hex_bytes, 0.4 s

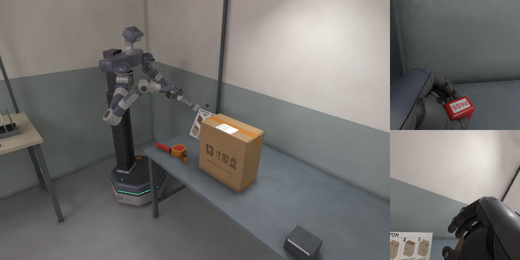R -101 545 1549, 61 74 28, 76 -65 3, 21, tips 15 28 124, 21 65 126, 4 64 125, -12 65 121, -28 67 109. L 229 937 1914, 52 68 -51, -70 0 -72, 25, tips 16 -27 124, 20 -67 125, 4 -65 125, -13 -62 122, -27 -62 109. Base. Camera 996, 1 46 89, 100 -2 0

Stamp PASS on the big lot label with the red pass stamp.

800800800800800800C6480080080080080080080080080080080080080080080087380679D800800800E5C8008008008068187FE7FE80E7FC800800800800800800800800800
